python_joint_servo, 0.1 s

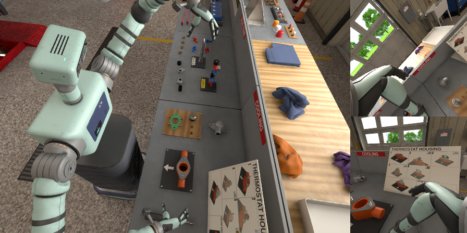R joints 8 65 -4 113 -112 51 -153, 470 -293 955, 7 70 -71, 100 -10 0, 81, tips 13 -10 103, 18 89 104, 3 90 105. L joints 132 75 -76 79 138 -119 75, 490 273 1387, 0 0 -100, -100 0 0, 81, tips 13 10 103, 18 -89 104, 3 -89 105. Torso joints 258. Base. Camera 449 -365 1758, -4 55 -83, 99 12 4
right.servo_j([0.138, 1.138, -0.064, 1.970, -1.949, 0.885, -2.675])
right.gripper.move(0.081)
right.move_thumb(0.013, -0.010, 0.103)
right.move_index(0.018, 0.089, 0.104)
right.move_middle(0.003, 0.090, 0.105)
left.servo_j([2.308, 1.310, -1.329, 1.375, 2.416, -2.082, 1.304])
left.gripper.move(0.081)
left.move_thumb(0.013, 0.010, 0.103)
left.move_index(0.018, -0.089, 0.104)
left.move_middle(0.003, -0.089, 0.105)
torso.move(0.258)
base.move(0.000, 0.000, 0.000)

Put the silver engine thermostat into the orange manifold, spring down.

right.servo_j([0.139, 1.138, -0.064, 1.969, -1.949, 0.886, -2.675])
left.move_index(0.017, -0.089, 0.104)
left.move_middle(0.003, -0.083, 0.105)
